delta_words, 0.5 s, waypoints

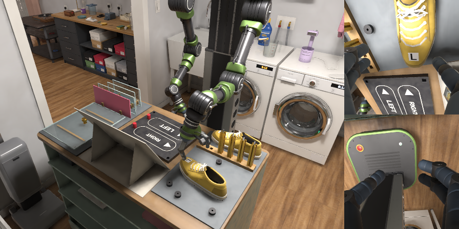R 55 1041 1476, 0 100 0, -81 -1 58, 50, tips 0 -34 146, 12 33 146, -12 33 146. L 98 744 847, 22 97 13, -84 26 -47, 95, tips 0 56 146, 12 -56 147, -12 -56 146. Base. Camera 1748, 0 55 83, 100 0 0

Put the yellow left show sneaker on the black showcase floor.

R right 0 tipaway 0 open 1t500500500i500500500m500500500 L right 30 down 21 near 48 ccw 11 tipright 1 open 1t500500500i500500500m500499501 B500500500
